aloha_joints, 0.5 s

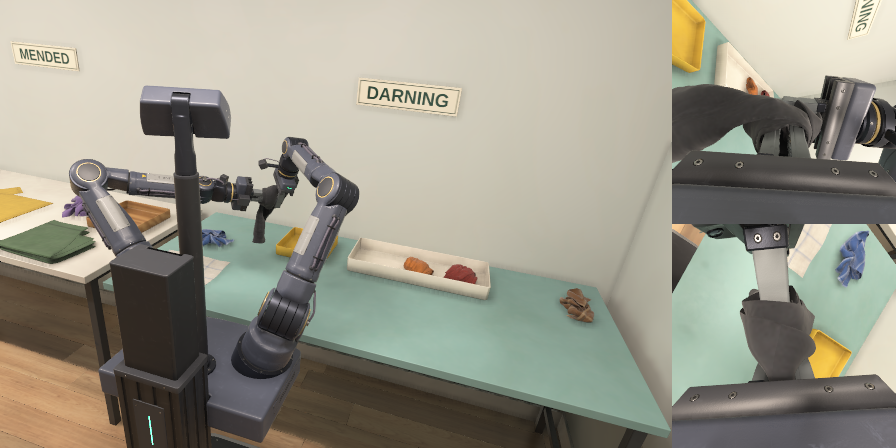R joints -10 31 35 69 -24 79 -86, 494 11 331, 16 33 -93, 76 56 33, 17. L joints 63 26 95 120 -159 -1 -173, 469 28 356, 63 -76 -17, -14 -33 93, 8. Torso joints 458. Base. Camera -791 -537 861, 89 23 -40, 28 -96 8
[1.100, 0.457, 1.657, 2.094, -2.771, -0.013, -3.026, 0.08, -0.176, 0.534, 0.618, 1.213, -0.417, 1.370, -1.496, 0.16, 0.458, 0.000, 0.000, 0.000]

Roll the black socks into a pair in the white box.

[1.091, 0.457, 1.649, 2.092, -2.771, -0.009, -3.027, 0.09, -0.169, 0.533, 0.620, 1.213, -0.413, 1.371, -1.510, 0.10, 0.458, 0.000, 0.000, 0.000]
